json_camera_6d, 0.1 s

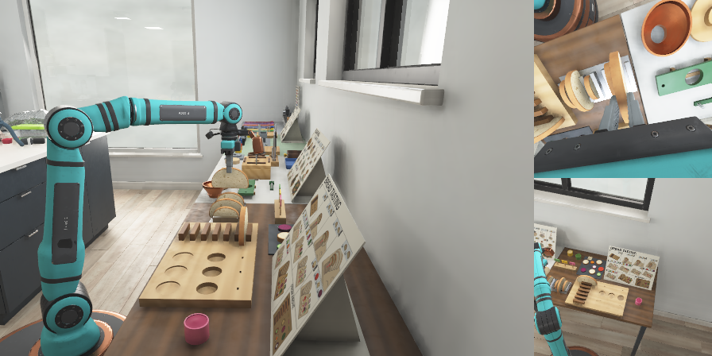R -150 -36 1438, -1 96 27, 7 -27 96, 15. Base. Camera 520, 1 -96 -27
{"arm": {"position": [-0.150, -0.036, 1.438], "rotation": [-0.997, -0.031, 0.068, 0.074, -0.272, 0.960], "gripper": 0.015}, "base": [0.000, 0.000, 0.000]}

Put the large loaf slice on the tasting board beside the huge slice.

{"arm": {"position": [-0.151, -0.050, 1.427], "rotation": [-0.994, -0.042, 0.105, 0.112, -0.269, 0.957], "gripper": 0.010}, "base": [0.000, 0.000, 0.000]}
